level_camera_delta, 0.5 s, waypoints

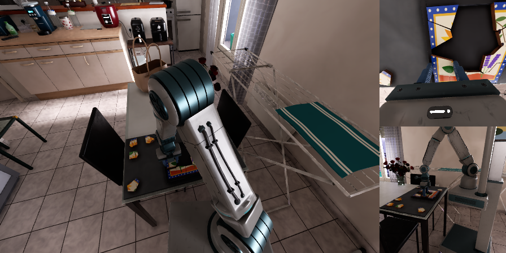R -99 682 370, 0 100 0, 95 -1 31, 52. Base. Camera 1490, 0 74 68, 100 0 0

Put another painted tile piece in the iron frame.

R500509497500500500496 B500500500
